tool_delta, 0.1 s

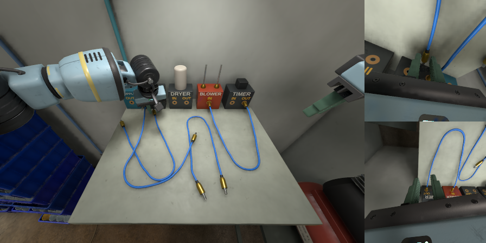R 326 190 228, -8 96 27, -95 0 -31, 25. L -128 354 420, -8 96 28, -96 1 -29, 21. Base. Head 0 45. Camera 381, 0 71 70, 100 0 0

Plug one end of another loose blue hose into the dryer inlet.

R500500500 L502500506 B500500500
